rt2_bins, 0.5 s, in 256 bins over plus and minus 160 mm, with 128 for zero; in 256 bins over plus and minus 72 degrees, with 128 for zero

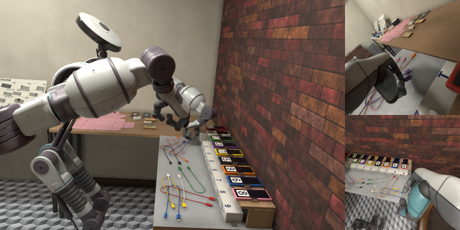R 452 -488 417, -34 50 -80, 90 -7 -42, 9, tips 24 37 133, 26 79 135, 8 54 93. L 639 329 37, -3 1 -100, 90 -43 -3, 0, tips 24 -48 134, 28 -66 136, 9 -54 85. Base. Camera 435 -1366 707, 4 96 -28, 100 -2 6

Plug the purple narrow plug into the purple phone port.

0 128 128 128 128 128 128 235 128 128 128 128 128 128 128 128 128 125 77 165 127 131 95 255 129 126 127 129 130 127 128 127 126 128 128 128
